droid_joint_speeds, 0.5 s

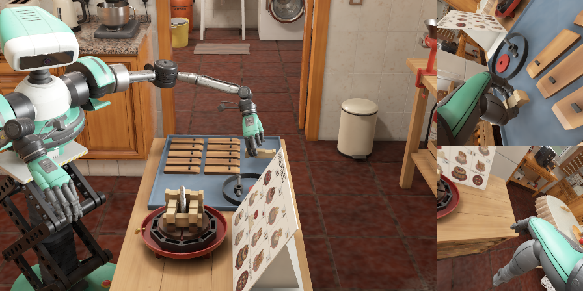R joints 69 66 -34 113 66 -92 35, 515 -302 270, 0 0 -100, 100 0 0, 96, tips 15 -12 123, 21 106 124, 4 106 125, -13 107 122, -28 104 102. L joints 77 76 -77 60 125 -60 -89, 532 555 66, 20 15 -97, -57 82 1, 18, tips 15 -31 124, 24 -64 125, 6 -64 125, -9 -40 60, -21 -40 54. Torso joints 225. Base. Camera 1516 -970 1030, -53 71 -46, 80 60 0

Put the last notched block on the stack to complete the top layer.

[0.00, 0.00, 0.00, 0.00, 0.00, 0.00, 0.00, 0.00, 0.000, 0.000, 0.000, 0.000, 0.000, 0.000, 0.000, 0.000, 0.000, 0.000, 0.000, 0.000, 0.000, 0.000, 0.000, 0.34, -0.12, -0.06, 0.56, -0.47, 0.09, 0.86, 0.96, 0.000, 0.011, 0.006, 0.000, -0.005, 0.000, 0.000, -0.007, 0.004, -0.002, -0.002, -0.003, -0.001, -0.003, -0.005, 0.001, 0.000, 0.000, 0.000]
